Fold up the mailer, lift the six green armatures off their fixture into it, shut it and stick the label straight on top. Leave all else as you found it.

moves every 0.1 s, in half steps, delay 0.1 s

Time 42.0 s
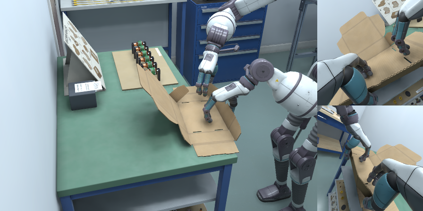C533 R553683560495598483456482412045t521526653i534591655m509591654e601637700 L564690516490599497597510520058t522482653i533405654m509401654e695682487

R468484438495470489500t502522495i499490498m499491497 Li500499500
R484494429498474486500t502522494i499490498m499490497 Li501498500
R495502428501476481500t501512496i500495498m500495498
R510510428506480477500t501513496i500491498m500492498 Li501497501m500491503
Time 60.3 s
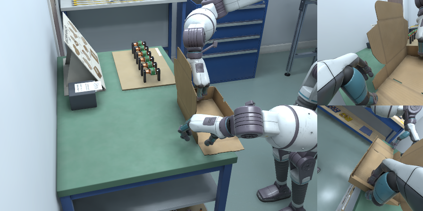C533 R545685552492597525518526405005t521543652i532568654m509568653e575623669 L537684471491593535592522466049t522479653i534410655m509409654e669663465

L490500480481522499500t500495500i500504500m500504500
L489502487484520498500t500496500i500504500m500503500
L490502493484516498500t500496500i500504500m500504500
L492504494487512498500t500496500i500504500m500504500
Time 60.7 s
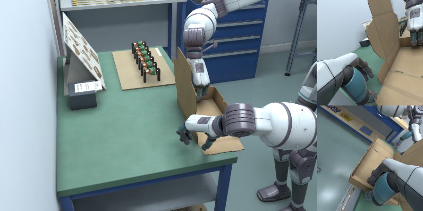C533 R545685552492597525518526405005t521543652i532568654m509568653e575623669 L535684467496597524586516451038t522473653i534415655m509414654e663657462

L492504497490508497500t500496500i500504500m500504500
L493504500493506500500t500496500i500503500m500504500
L492508521497502498500t500496500i500503500m500503500
L492516549499496494500t499496500
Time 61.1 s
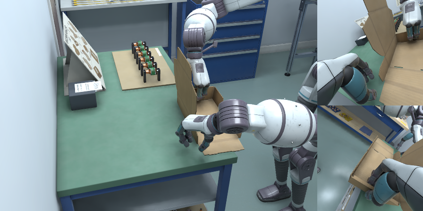C533 R545685552492597525518526405005t521543652i532568654m509568653e575623669 L534684466498598518583511445029t522469653i534419655m509419654e661656461

L512518555504492495500t499496500
L545510540509492501500t500497500i500502500m500502500
L569504527515500506500t500501500i500501500m500500501
L573502525521510512500t500499500i500499500m500499500
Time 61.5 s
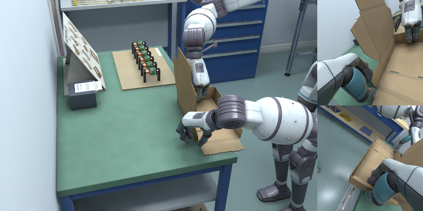C533 R545685552493597524518525405005t521543652i532568654m509568653e575623669 L538687476499598521585512449023t521464653i534422655m509421654e669662464

L560500533516522516500i500499500m500499500
L543502543506528519500
L527502549499532522500
L520504547496532522500
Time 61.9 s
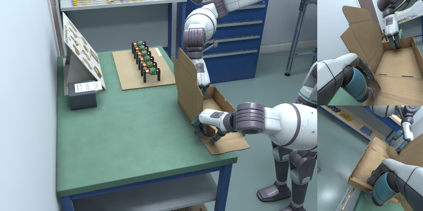C533 R545685552492597525518526405005t520542652i532566654m509568653e575623670 L549687483491595529575525439022t521464653i533421654m509420654e678666465

L514502545494530523500
L508504543489530522500i501499500
Rt504532488i499490495m498486493 L501506547485532521500i501498500
Rt505535487i499491496 L494508553480532520500i501497501
